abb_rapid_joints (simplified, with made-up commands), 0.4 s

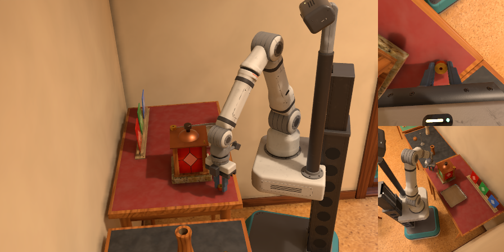R joints -64 17 120 0 42 0, 251 392 28, 1 1 -100, -90 43 0, 26. Torso joints 417. Base. Camera -48 1533 997, 29 -81 -51, -95 -30 -6
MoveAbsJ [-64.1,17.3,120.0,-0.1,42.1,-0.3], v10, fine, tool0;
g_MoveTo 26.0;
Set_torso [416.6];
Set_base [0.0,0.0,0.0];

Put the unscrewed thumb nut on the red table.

MoveAbsJ [-64.2,18.7,120.6,-0.2,40.1,0.0], v40, fine, tool0;
g_MoveTo 19.8;
